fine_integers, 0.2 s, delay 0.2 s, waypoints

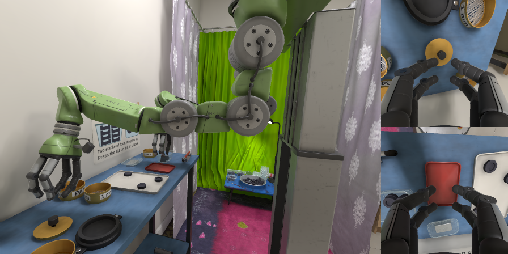R 460 -79 85, 0 12 -99, -2 99 12, 28, tips 18 -22 147, 18 22 147, -18 22 147, -18 -22 146. L 553 377 93, -1 33 -95, -3 94 33, 21, tips 18 19 146, 18 -19 146, -18 -19 146, -18 19 146. Base. Camera 99 698 338, 27 -95 -15, -96 -28 3
46007,-7908,8481,312,-31353,-1821,2789,1825,-2217,14669,1842,2171,14666,-1842,2209,14660,-1842,-2191,14639,55344,37711,9316,440,-30877,-5190,2121,1836,1852,14601,1842,-1870,14647,-1842,-1904,14635,-1842,1887,14632,0,0,0

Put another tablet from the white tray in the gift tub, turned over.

42976,1594,8112,322,-31298,-1847,2791,1798,-2221,14665,1842,2185,14661,-1842,2223,14654,-1842,-2205,14634,55383,37726,9331,438,-30880,-5229,2128,1836,1777,14597,1842,-1879,14642,-1842,-1817,14625,-1842,1801,14623,22,-51,-2
